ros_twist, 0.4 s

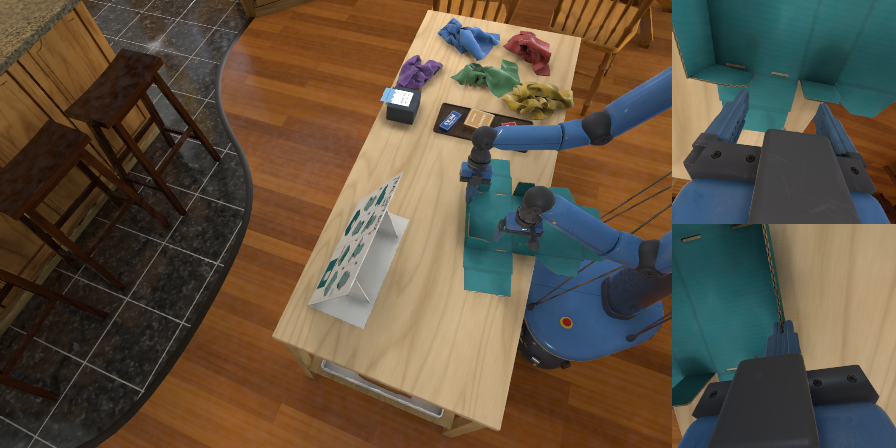R 583 -40 66, -2 34 -94, 100 4 0, 2. L 448 119 105, 0 0 -100, -100 -4 0, 88. Base. Camera 769 807 1296, 17 -47 -87, -97 -22 -7

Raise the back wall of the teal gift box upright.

right_twist: {linear: {x: 0.000, y: 0.000, z: 0.000}, angular: {x: 0.00, y: 0.00, z: 0.00}}
right_gripper: {position: 0.000}
left_twist: {linear: {x: -0.141, y: -0.008, z: -0.075}, angular: {x: 0.00, y: 0.00, z: 0.00}}
left_gripper: {position: 0.088}
cmd_vel: {linear: {x: 0.000, y: 0.000}, angular: {z: 0.000}}
